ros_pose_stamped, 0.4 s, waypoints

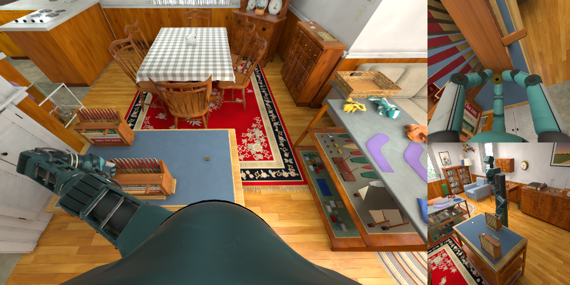R 370 481 1066, 6 0 -100, -57 82 -4, 18, tips 0 -21 152, 14 8 151, -14 8 152. Base. Camera 104 4 1692, 59 1 -81, 1 -100 0
pose: {position: {x: 0.3696, y: 0.4811, z: 1.0660}, orientation: {x: -0.302, y: 0.953, z: -0.009, w: 0.031}}
gripper: {position: 0.0184}
thumb: {thumb_x: 0.0000, thumb_y: -0.0210, thumb_z: 0.1517}
index: {index_x: 0.0136, index_y: 0.0079, index_z: 0.1514}
middle: {middle_x: -0.0137, middle_y: 0.0079, middle_z: 0.1522}
base: {forward: 0.0000, left: 0.0000, turn_left: 0.000}

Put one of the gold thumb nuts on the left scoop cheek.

pose: {position: {x: 0.3685, y: 0.4784, z: 1.0658}, orientation: {x: -0.416, y: 0.909, z: -0.009, w: 0.028}}
gripper: {position: 0.0049}
thumb: {thumb_x: 0.0000, thumb_y: -0.0210, thumb_z: 0.1512}
index: {index_x: 0.0132, index_y: 0.0074, index_z: 0.1509}
middle: {middle_x: -0.0132, middle_y: 0.0069, middle_z: 0.1517}
base: {forward: -0.0001, left: 0.0000, turn_left: 0.000}
